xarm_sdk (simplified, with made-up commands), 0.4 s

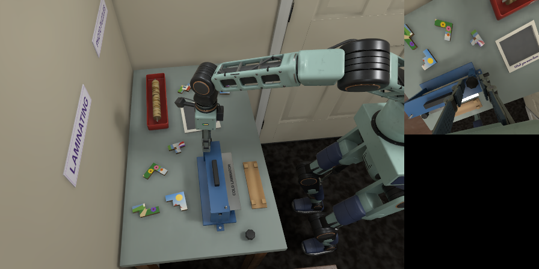R 633 -23 135, 0 1 -100, -10 -99 -1, 42. Base. Camera 654 510 925, -1 -58 -82, -100 4 -2
arm.set_servo_cartesian([633.4, -23.0, 134.8, -179.6, -0.1, -5.8])
arm.set_gripper_position(256)
base.move(0.0, 0.0, 0.0)

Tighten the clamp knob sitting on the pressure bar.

arm.set_servo_cartesian([633.5, -23.9, 134.5, -179.8, -0.7, 45.0])
base.move(0.1, -0.2, 0.0)
